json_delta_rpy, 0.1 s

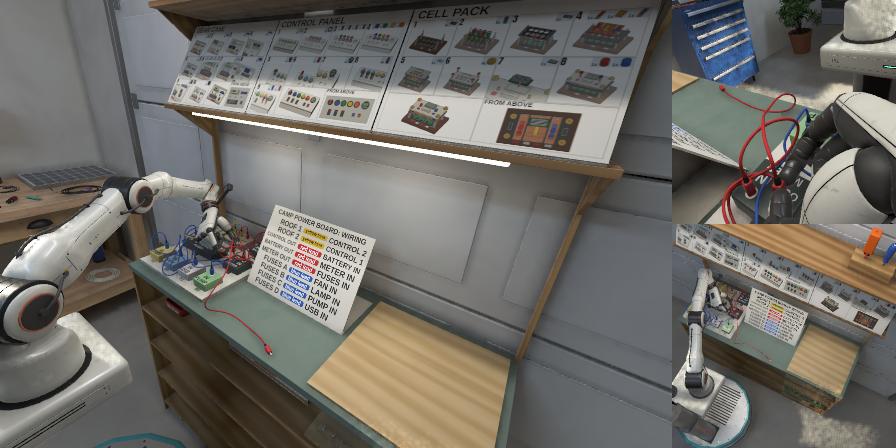R 652 99 78, 22 -65 -73, -94 -33 1, 0, tips 26 51 154, 26 80 157, 9 64 88, -15 61 79, -32 59 72. Base. Camera 6 -764 662, 77 49 -40, 56 -83 6

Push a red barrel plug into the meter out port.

{"arm": {"position": {"x": 1.7, "y": -4.4, "z": -4.0}, "rotation": {"roll": -1.6, "pitch": -0.5, "yaw": 0.0}, "thumb": {"thumb_x": 0.4, "thumb_y": 1.5, "thumb_z": -1.0}, "index": {"index_x": 0.5, "index_y": -1.5, "index_z": -1.0}}}
